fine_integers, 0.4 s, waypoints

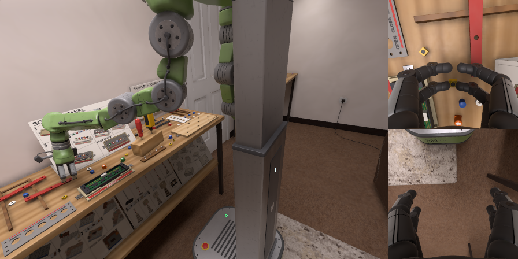R 68 -424 624, -1 0 -100, 100 -1 -1, 126, tips 18 -74 147, 18 74 147, -18 74 147, -18 -74 147. L 561 516 861, 3 19 -98, 99 -12 0, 6, tips 18 13 130, 18 -9 129, -18 -13 130, -18 12 130. Base. Camera -275 609 1330, 60 -68 -43, -78 -62 -9
6783,-42398,62435,-22263,-22133,103,12610,1842,-7386,14666,1842,7368,14672,-1842,7369,14672,-1842,-7368,14672,56056,51610,86132,-22544,-19893,-2216,643,1844,1305,12986,1842,-938,12898,-1842,-1259,13041,-1842,1214,13038,0,0,0

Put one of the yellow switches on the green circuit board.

6756,-42416,62429,-22267,-22147,82,12610,1842,-7381,14669,1842,7362,14675,-1842,7362,14675,-1842,-7362,14675,54112,49148,88242,-17388,-24199,-1641,603,1844,1245,13044,1842,-913,12882,-1842,-989,12914,-1842,940,12909,-18,-19,-2
